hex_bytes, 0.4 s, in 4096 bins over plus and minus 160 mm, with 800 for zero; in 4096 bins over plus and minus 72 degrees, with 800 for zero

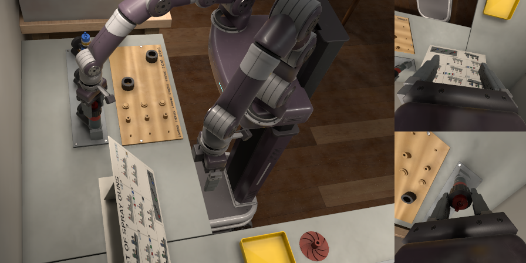R -180 1160 844, 0 100 0, -52 0 -86, 50. L 165 958 526, 0 100 0, 23 0 -97, 94. Base. Camera 1315, 12 82 56, 99 -15 0

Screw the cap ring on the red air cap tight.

7FC8078058007FED418578047FF7FF800800800000800800800
